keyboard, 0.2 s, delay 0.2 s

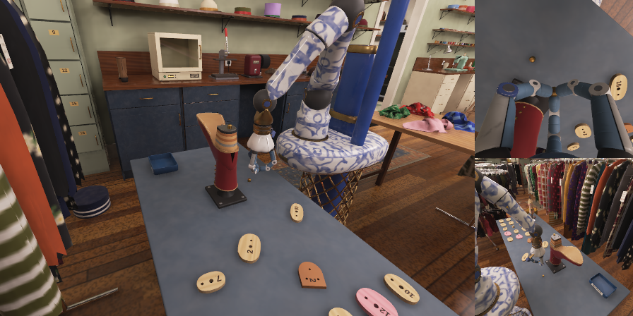R 93 416 717, 0 100 0, 46 0 -89, 7, tips 0 -11 131, 10 6 132, -10 6 132. Base. Camera 1257, 2 46 89, 100 -4 0

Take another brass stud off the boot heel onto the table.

> f23 x7
